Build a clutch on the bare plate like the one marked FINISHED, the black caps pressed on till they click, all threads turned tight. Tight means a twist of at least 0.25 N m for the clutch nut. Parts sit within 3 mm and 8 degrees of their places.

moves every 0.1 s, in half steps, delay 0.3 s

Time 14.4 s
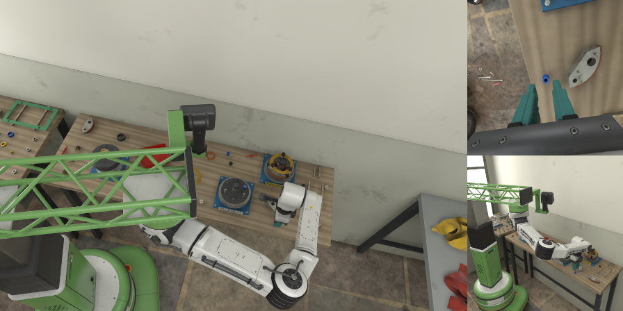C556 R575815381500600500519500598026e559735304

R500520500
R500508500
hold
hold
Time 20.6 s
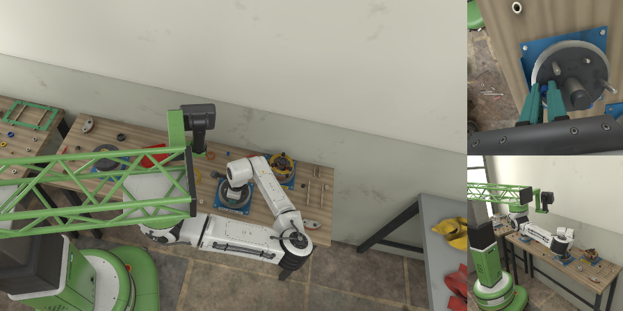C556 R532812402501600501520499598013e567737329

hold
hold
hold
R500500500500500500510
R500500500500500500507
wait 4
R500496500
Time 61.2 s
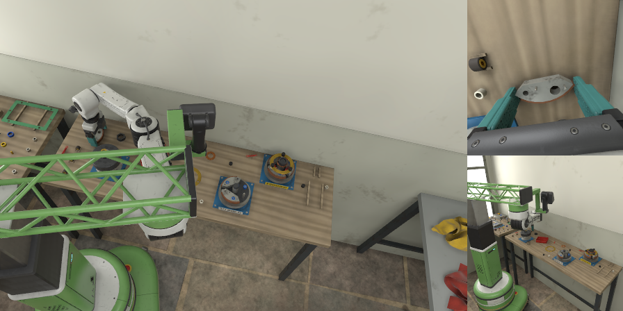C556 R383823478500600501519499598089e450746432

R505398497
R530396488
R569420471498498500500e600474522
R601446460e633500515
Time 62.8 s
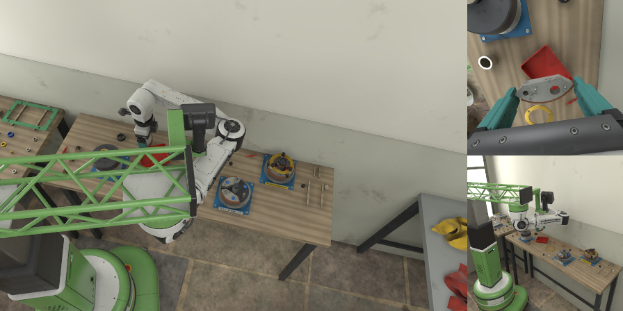C556 R450791451500600501515499599089e530734420

R622496449498498500500
R622496449
R624496451500498500500
R624498451500498498500e563498369
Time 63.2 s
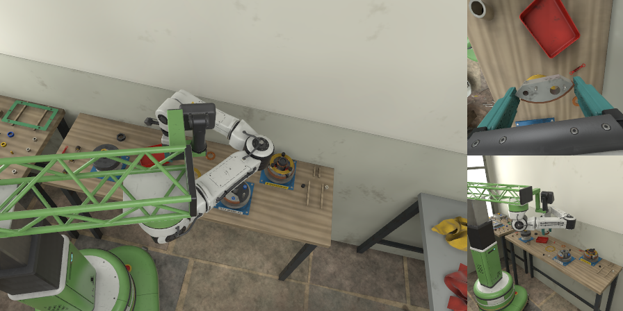C556 R476790440500600500514500599089e551732399

R622500451500498498500
R622500451500498500500
R622500451498498500500
R622504451498498500500
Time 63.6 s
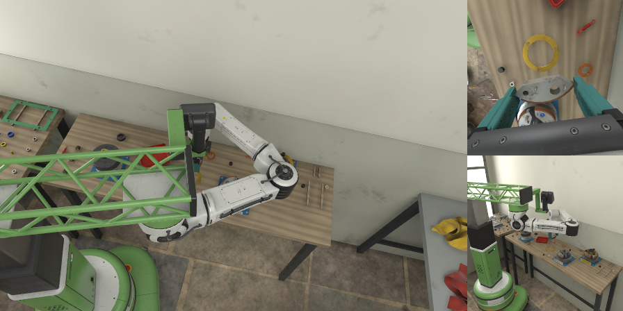C556 R501789430500600500513500599089e565731372

R622508451
R614518453500498500500
R592532462
R562544474500498498500e493530452
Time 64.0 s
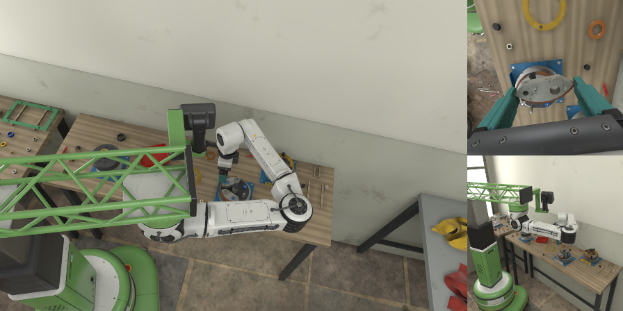C556 R527790419500600500511500599089e569730345

R528546486e495530475
R506536497
R498518502
hold
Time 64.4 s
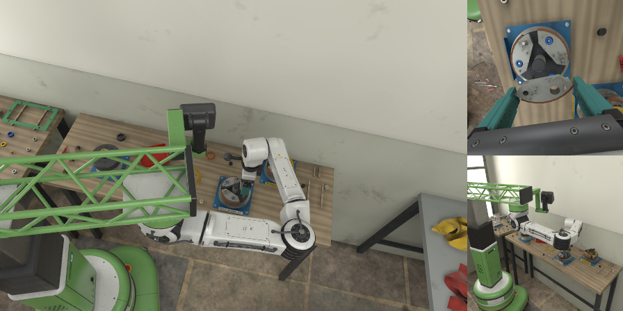C556 R544799412500600500510500600089e568735333

hold
hold
hold
R500498500
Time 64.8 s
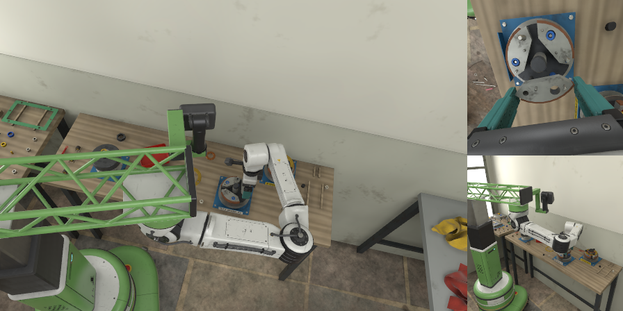C556 R544801412500600500510500600089e568736333

R502500500
R502504502
R500508502
R498510500
R500510498
R500510500
R500510500
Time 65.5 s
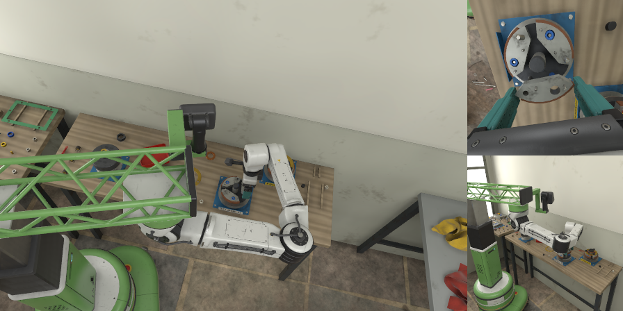C556 R545803413500600500510500600089e568737334

R498510500
R500510500
R500510500
R500510500
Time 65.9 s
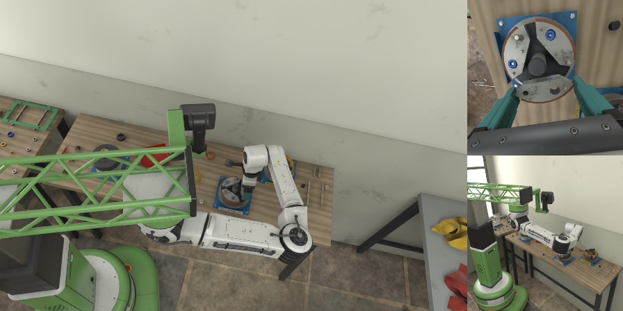C556 R545805412500600500510500600089e567738334

R500510500
R500510500
R500510500
R500510500
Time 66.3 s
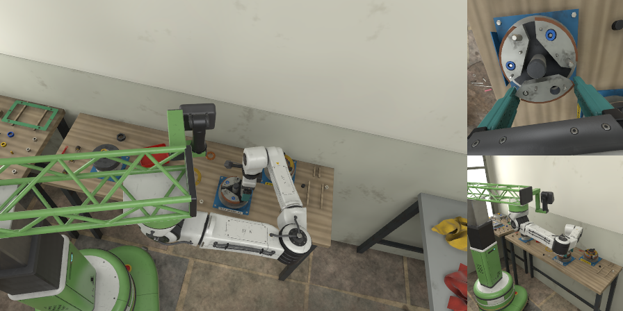C556 R545808413500600500510500600089e567739334

R500510500
R498510500
R498510500
R500510500
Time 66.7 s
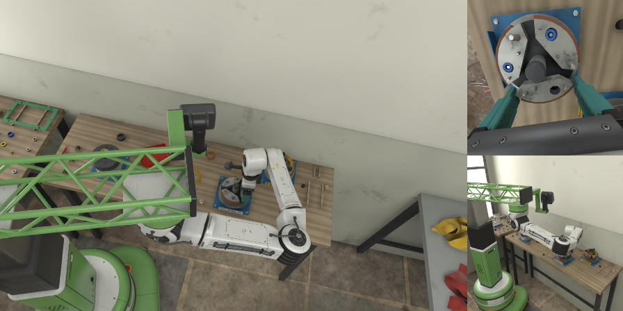C556 R545810413500600500510500600089e567741334

R500506500
R500498500
hold
hold
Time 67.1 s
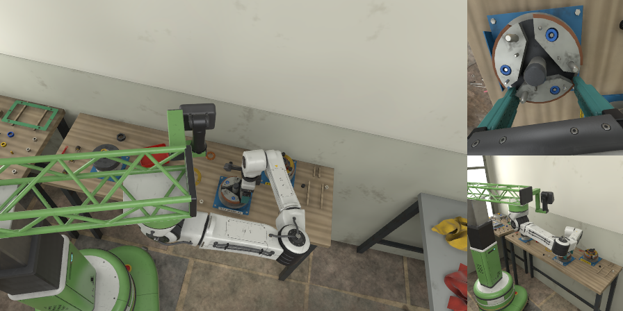C556 R545812413500600500510500600089e567742334

hold
hold
hold
R500500500500500500510
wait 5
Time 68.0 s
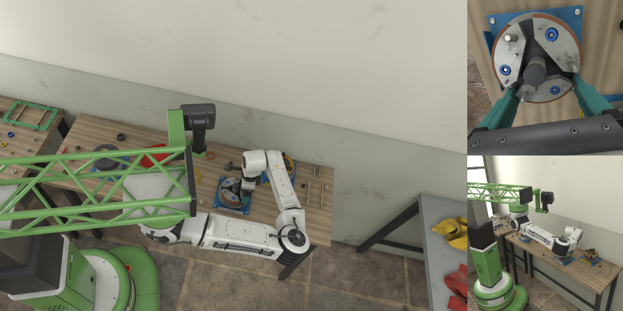C556 R545812413500600500510500600089e567742334

R500498500
R500482500
R500462500
R498452500
R500454500
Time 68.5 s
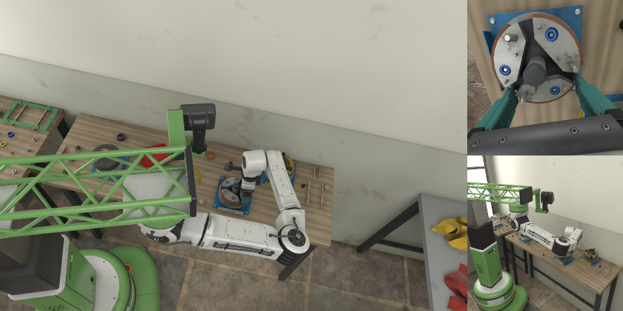C556 R545812413500600500510500600094e567741334

R500470498
R500486500
hold
hold
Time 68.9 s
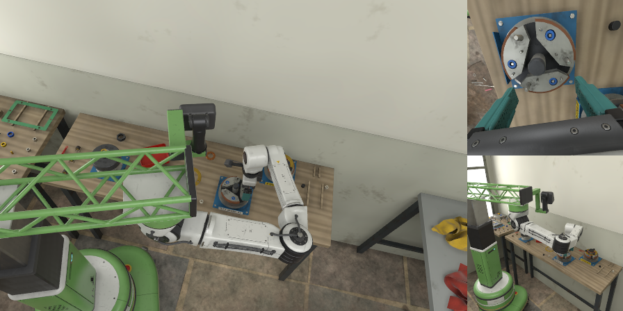C556 R545803413500600500510500600094e568736334

hold
R494484499500500500460
R484468496500500500460
R453466489500500500460
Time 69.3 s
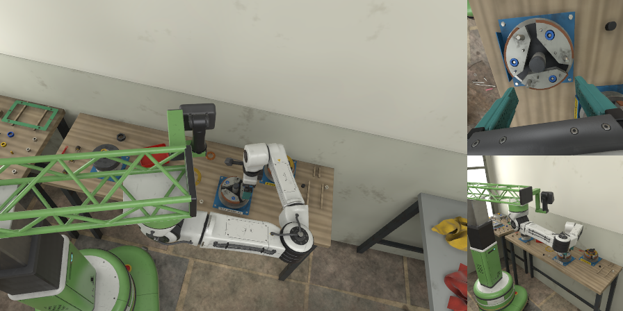C556 R545802413500600500510500600094e568736334

R418478482
R394496479e502512527
R386514476e500526540
R384530476e499536552
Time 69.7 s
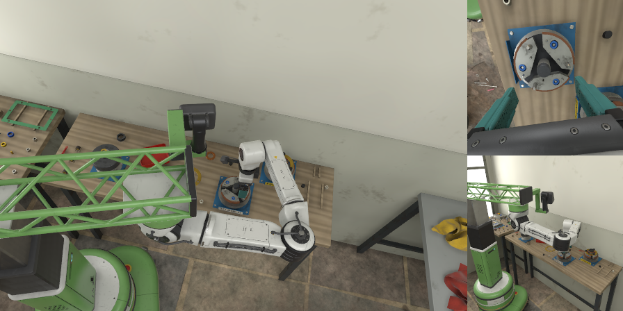C556 R535797411500600500510500600094e568733335

R388540476e496544560
R406550481500500502460e490552557
R425554485500500502460
R453548489500500500460
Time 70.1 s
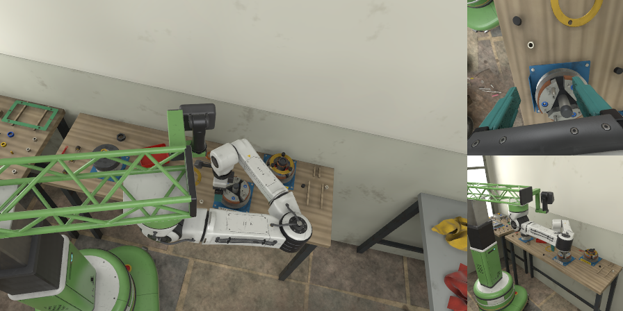C556 R512802406501600500510500599077e568739346

R475536494500500500467
R492520499
hold
R500500500
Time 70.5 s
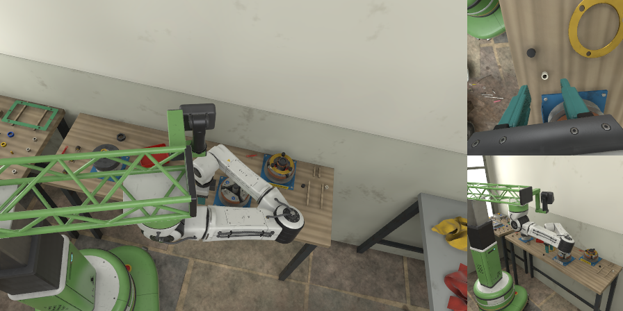C556 R501812403500600500510500599041e566748353

hold
hold
R500518500
R502534500
R502542500
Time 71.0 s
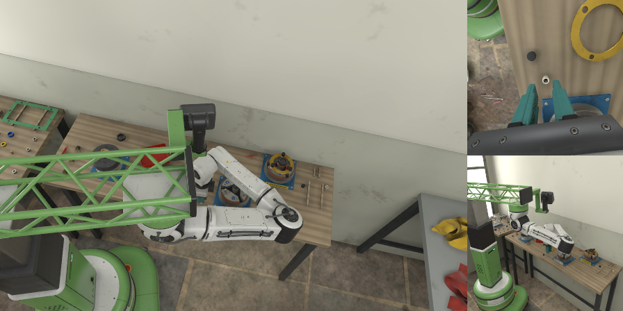C556 R500813403500600500510500599026e566749353

R500540502
R500532502
R500520500
R500510500
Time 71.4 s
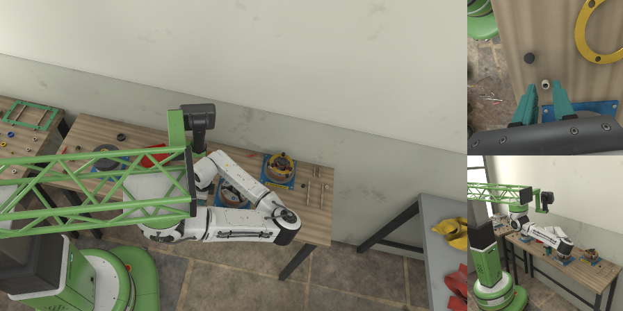C556 R500822404500600500510500599026e565753352

hold
hold
hold
R500498500500500500483
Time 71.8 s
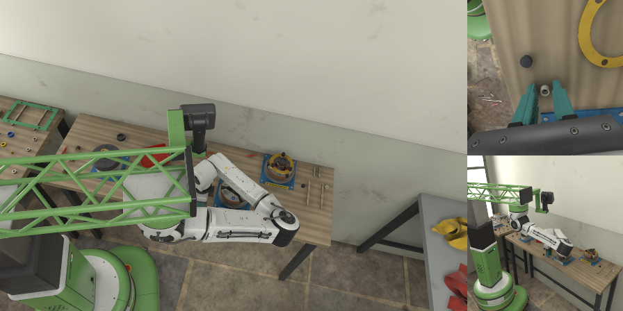C556 R501824404500600500510500599026e564754352

hold
hold
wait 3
R500490500
R502476500500500500496e503492496
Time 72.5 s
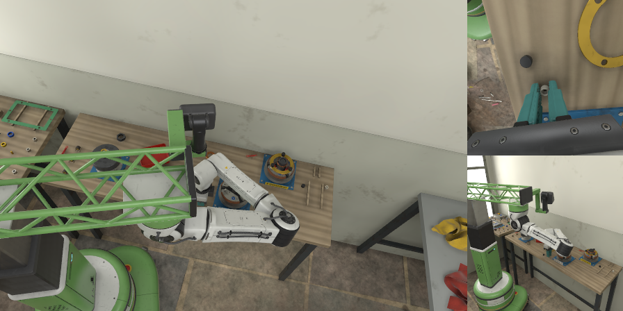C556 R501824404500600500510500599013e564754352

R514454502500500500504e507478491
R533432507500504500500
R553418511500506500500
R566414517500508500500
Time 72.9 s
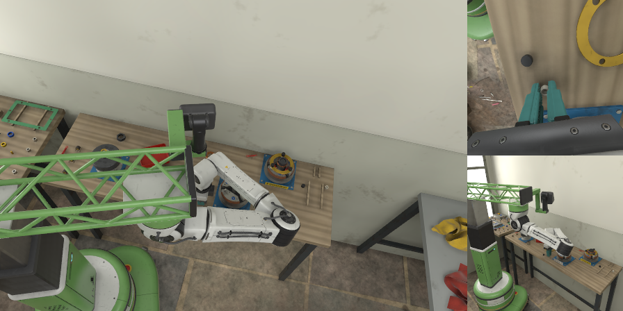C556 R501820404500600500510500599013e565752351

R576428519500510500500
R578450519500510500500
R563480515500508500500
R537508509
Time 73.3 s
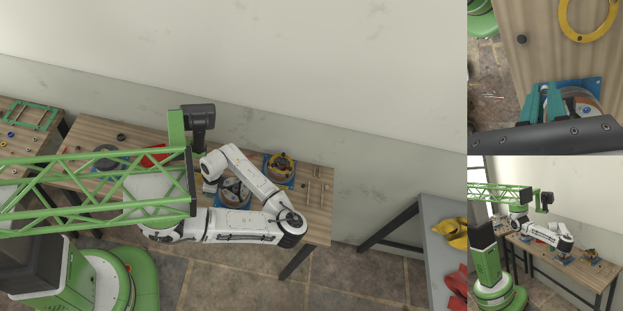C556 R512804407500600500515500599013e568739344

R516520504e497516494
hold
hold
hold
